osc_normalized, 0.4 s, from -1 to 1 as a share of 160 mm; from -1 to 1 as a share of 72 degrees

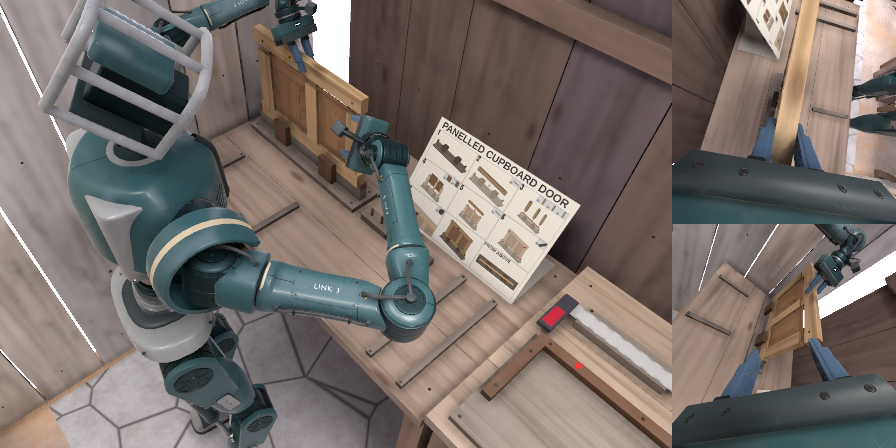R 462 11 393, 16 87 -46, 53 32 79, 67. L 549 371 341, 8 -52 -85, -99 -17 1, 24. Base. Camera -50 -770 1170, 34 56 -75, 86 -51 1

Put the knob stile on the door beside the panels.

[0.000, 0.000, 0.000, 0.000, 0.000, 0.000, -0.22, 0.002, 0.001, -0.041, 0.000, 0.000, 0.000, 0.76, 0.000, 0.000, 0.000]
